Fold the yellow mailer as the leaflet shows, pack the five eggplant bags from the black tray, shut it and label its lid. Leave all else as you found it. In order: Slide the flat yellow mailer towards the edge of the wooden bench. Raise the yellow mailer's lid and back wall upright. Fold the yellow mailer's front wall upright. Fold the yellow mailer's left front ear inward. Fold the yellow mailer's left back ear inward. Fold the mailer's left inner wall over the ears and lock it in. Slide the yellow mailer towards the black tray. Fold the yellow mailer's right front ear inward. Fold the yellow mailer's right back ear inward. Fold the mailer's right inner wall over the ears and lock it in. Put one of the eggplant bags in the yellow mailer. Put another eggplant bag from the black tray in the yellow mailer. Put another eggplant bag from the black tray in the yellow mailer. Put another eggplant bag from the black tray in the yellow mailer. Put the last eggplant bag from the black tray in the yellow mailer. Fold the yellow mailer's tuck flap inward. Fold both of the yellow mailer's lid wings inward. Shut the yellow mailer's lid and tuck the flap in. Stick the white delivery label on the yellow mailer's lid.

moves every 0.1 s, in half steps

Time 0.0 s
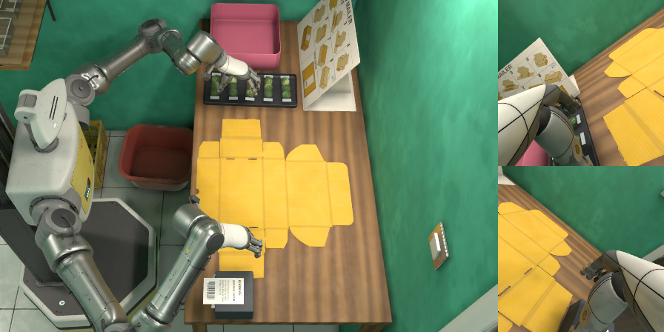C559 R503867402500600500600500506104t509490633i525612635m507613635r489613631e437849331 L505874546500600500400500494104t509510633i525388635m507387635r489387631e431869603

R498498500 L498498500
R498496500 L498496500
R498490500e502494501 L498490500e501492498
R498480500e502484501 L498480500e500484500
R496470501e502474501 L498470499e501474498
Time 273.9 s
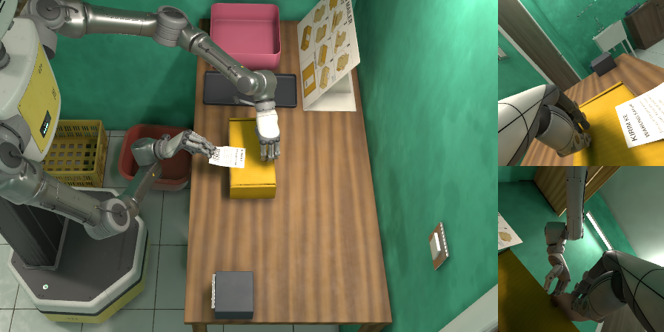C559 R484880492594520471524404511000t517540634i525554635m506552634r489551631e411869424 L527882488505597474481526595006t517460634i525438636m506438636r489437632e450825570

R520420497500498498500t496511496m500496498
R531414498t496512496i498494498
R532412498t496512496
R537434499t496512496e537472491 L495502503
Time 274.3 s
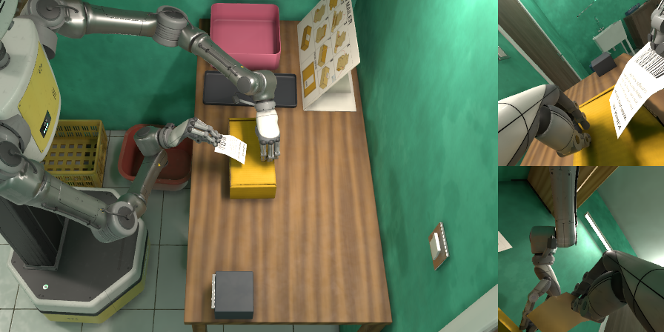C559 R490863492594520472524404511000t517541634i524553635m506552634r489551631e417865419 L527882488505597474481526595006t517460634i525438636m506438636r489437632e450825570

R543468497t495510496 L495480505
R545492499t496508498i500497499m500497499 L497462528t498513503
R544498501t496508498 L497450563t500502501
R544500501t496508498 L496448590t502490499
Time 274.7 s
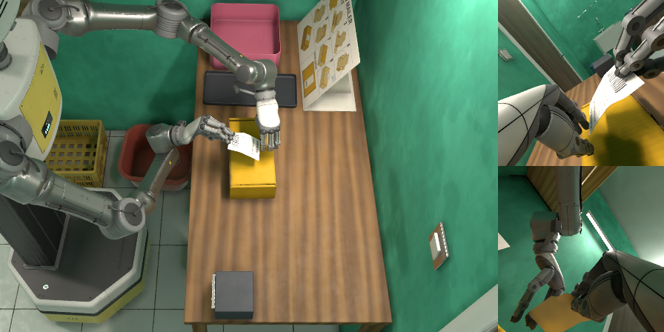C559 R500861492594519472523403511000t517540634i525553635m507552635r489551631e422861420 L527875496505597475481526595018t514473637i525438636m506438636r489437632e448822577

R543500499t496508497 L495450600500498500500t502488498e481470563
R532500498t496508497 L497464577t502490498
R516500498t496509496i499496498m499496498 L499482537
Rt496508497i499497499m499497498
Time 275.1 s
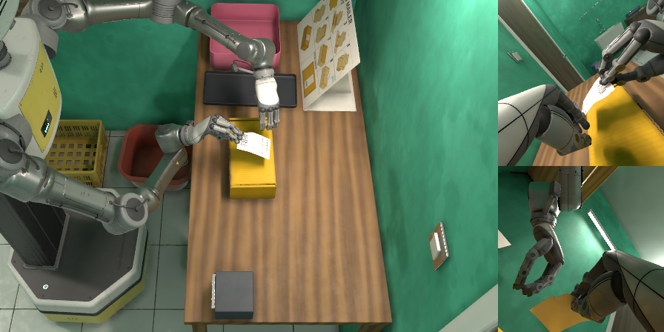C559 R506862493594519472523403511000t517540634i525552635m506552635r489551631e425859422 L526869509506597475480526594007t517461635i525438635m506438636r489437632e444817587

Rt496508497
Rt496509497i500499499
Rt496509497
R496498499t496509497
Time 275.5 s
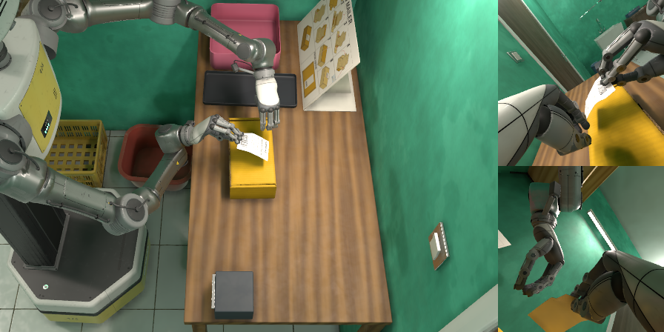C559 R506862492594519472523403511000t517540634i525552635m506552634r489551631e425859422 L526869509505597475480526594006t517461635i525438635m506438636r489437632e445817587

R494496500t496509498
Rt496509497i499500500
R496498499t496510497
Rt496510497
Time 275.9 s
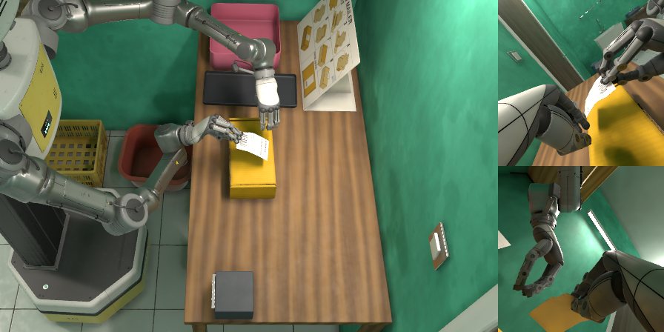C559 R505861493594519472523403511000t517540634i524553635m506552634r489551631e425859422 L526869509505597475480526594006t517461635i525438635m506438636r489437632e445817587

Rt496509497i500499499
R498500499502498500500t496509497 L495498503502500500500
R501508498504496501500t496509497 L488508532513504501500
R503516497509494502500t496509497 L477518564526506504500
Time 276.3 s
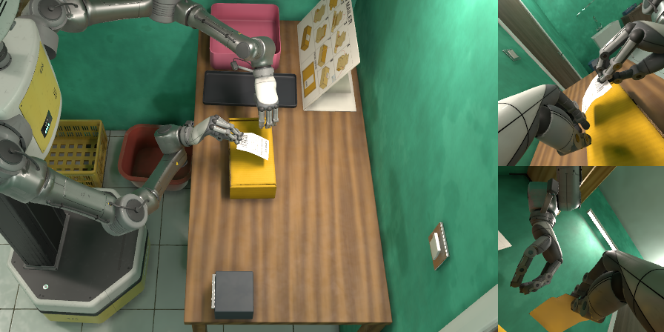C559 R506863493594520474524403510000t517540634i524552635m506552634r489551631e424859422 L525871514504598480481520596006t517461635i525438636m506438636r489437632e444817588

R505520495511492501500t496509497 L473522581534508504500
R505520495513490501500t496509497 L472522585534508506500
R505522495512490499500t496509497 L472524584534508506500e495472520
R505522495510492499500t496509497 L472524577532508504500
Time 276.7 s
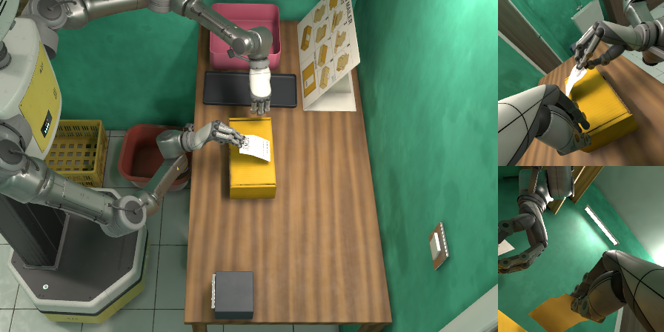C559 R507868493596522482523403503000t517540634i524552635m506552634r489551631e423860421 L519876532500600504486496599006t517461635i525438636m506438636r489437632e442811594

R501512496506496500500t496509497 L482514550521506503500
R500504498t496509497
Rt496509497
Rt496510497
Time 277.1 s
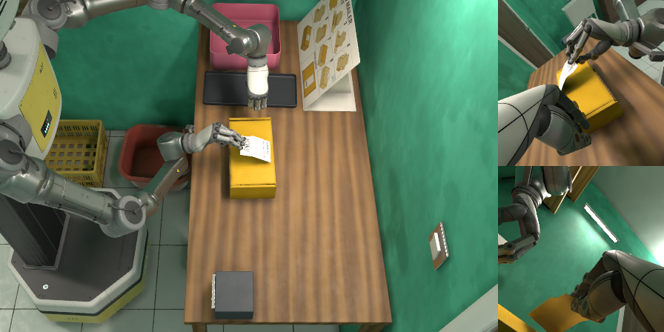C559 R508869492596523483524403502000t517540634i524552635m506552634r489551631e423860421 L518878537499600510488490599006t517461635i525438636m506438636r489437632e441810596

Rt496510497
Rt496510497
R497496497t496510497
R499496496t496509497
Rt496509497
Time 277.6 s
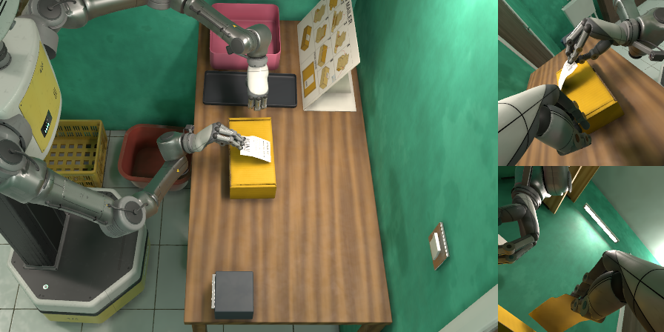C559 R508869492596523483524403502000t517540634i524552635m506552634r489551631e423860421 L518878537499599510488490599006t517461635i525438636m506438636r489437632e441809595

Rt496510497
Rt496510497
Rt496510497
Rt496510497 Lt500498499i501495501m500499500
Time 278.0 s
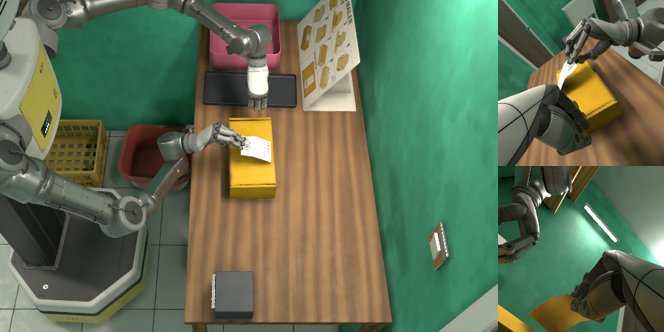C559 R508869492596523483524403502000t517540634i524552635m506552634r489551631e423860421 L518878537499600510488490599006t517461635i525438636m506438636r489437632e441809595

Rt496509497 Lt502488498i503470502m501483505r500494502
Rt496509497 Lt508460487i504437492m501452505r498468504
Rt496510497 Lt512444473i503421474m500422493r495433494
Rt496510497 Lt512447468i501438469m498419474r493420476
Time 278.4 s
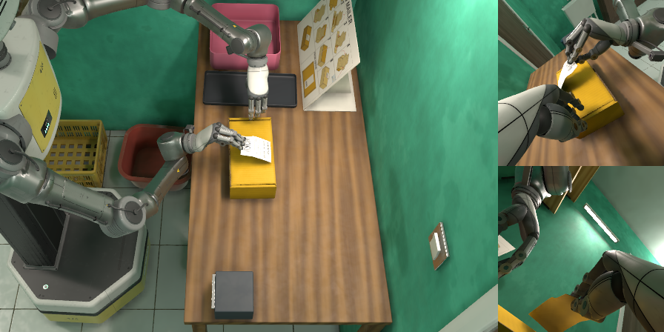C559 R508869492596523483524403502000t517540634i524552635m506552634r489551631e423860421 L518878537499599510488490599021t521438630i528394635m507408642r488419636e441810595

Rt496510497 Lt507470478i500468477r494440471
Rt496510497 Lt503488489i500488489m498477483
Rt496510497 Lt501496495i500495495m499489490r499489489
Rt496509497 Lr500496496
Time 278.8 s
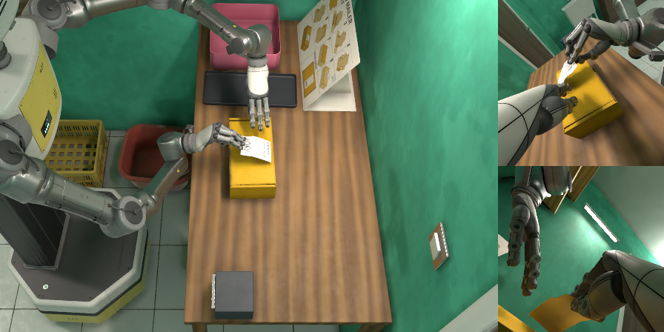C559 R508869492596523483524403502000t517540634i524552635m506552634r489551631e423860421 L518878537499600510488490599038t530397602i529346606m505338614r481345607e441810595

R495504497t496509497 L497498495
R491516496t496510497 L497500488
R489524497501498506500t496510497 L496500484
R489524499501498512500t496510497 L498500482
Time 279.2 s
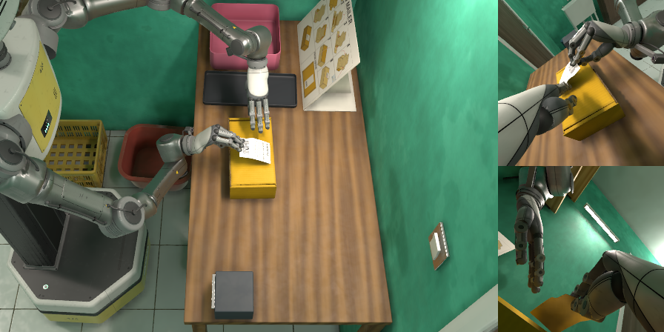C559 R507871492596523483524403502000t517540634i524552635m506552634r489551631e422861421 L517878536499600510488490599040t530396601i529345605m505334610r481343605e442810595

R491522498500500523500t496510497e494504493 L498500482
R495518497500502531500t496510497 L498502482
R498512499499500535500t496510497 L497504472
R500504498499500535500t496510497 L498508453
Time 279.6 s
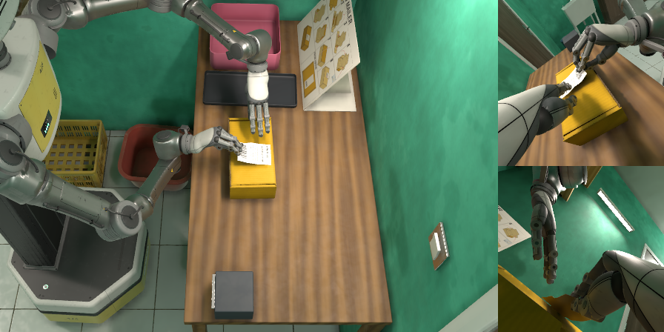C559 R506877492589543483544410502000t517540634i524552635m506552634r489551631e420863419 L518879531499599510488490599040t530396601i529345605m504334610r481343605e443811593

R503500497501500535500t496510497 L499512440
R503498497501500537500t496510497 L498514436
R504500499501500535500t496510497 L497518447
R504498501499500535500t496510496e508494506 L496522468
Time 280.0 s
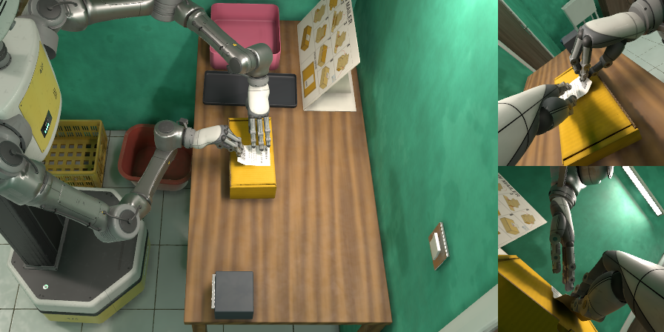C559 R506878492577562483563422503000t517540634i524552635m506552634r489551631e419864418 L518882521499599510488490599040t530396601i529345605m504334610r481343605e446814586

R504498499499500527500t496510497 L497524486
R500496500500500515500t496510496 L498524500
Rt496509497 L497522505
Rt496510497 L495520505
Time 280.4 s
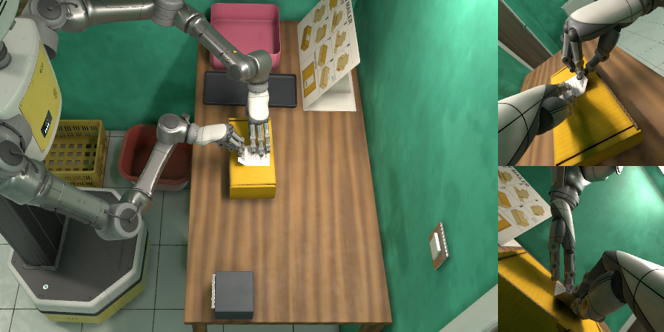C559 R507879492566573482575433504000t517540634i524552635m506552634r489551631e420863419 L518887519499600510488490599041t530396601i529345605m505333609r481343605e446817585

Rt496510497 L495518503m500504504
Rt496511496 Lm500504504
R498498499t496512495m500496498 Lm501505505
Rt496513495i500498499
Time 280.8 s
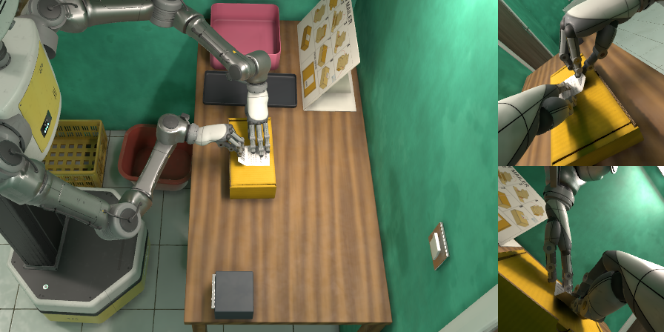C559 R507879492566573482574433504000t517540634i524552635m506552634r489551631e420863419 L518889519500600507488493599042t530396601i529345604m504331605r481343605e445818585

Rt496512496i500499500 L496506501507500502500m501504505
Rt496510497m500497499 Lm500504504
Rt496510497 Lm500504505
Rt498505499i500499500m500498499 L496506501506500500500m500505506r499502501
